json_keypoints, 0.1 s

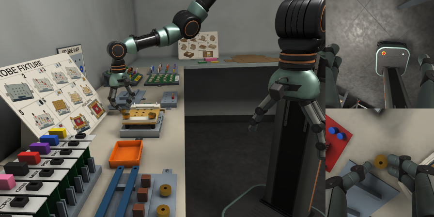R 532 -471 33, 0 0 -100, 100 -1 0, 25, tips 0 -22 144, 12 20 146, -12 21 146. L 484 182 114, 0 0 -100, 0 -100 0, 126, tips 0 75 145, 12 -74 147, -12 -74 147. Base. Camera 941 367 348, -56 -75 -35, -79 61 -5
{"right": {"points": [531.8, -471.2, 152.7, 509.6, -470.8, 32.7, 554.6, -471.3, 32.8], "thumb": [0.0, -21.8, 144.5], "index": [11.5, 19.9, 145.8], "middle": [-11.5, 20.8, 145.8]}, "left": {"points": [484.8, 182.3, 234.1, 484.5, 109.4, 114.0, 484.5, 255.5, 114.1], "thumb": [0.0, 75.2, 145.4], "index": [11.5, -74.1, 146.5], "middle": [-11.5, -74.1, 146.5]}, "base": [0.0, 0.0, 0.000]}

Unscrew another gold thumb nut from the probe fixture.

{"right": {"points": [535.5, -462.7, 192.4, 512.6, -459.3, 72.3, 558.9, -465.8, 72.4], "thumb": [0.0, -22.3, 144.4], "index": [11.5, 22.1, 146.3], "middle": [-11.5, 22.3, 146.3]}, "left": {"points": [484.0, 182.4, 234.2, 483.9, 109.3, 114.3, 483.9, 255.4, 114.2]}, "base": [0.0, -0.1, 0.000]}
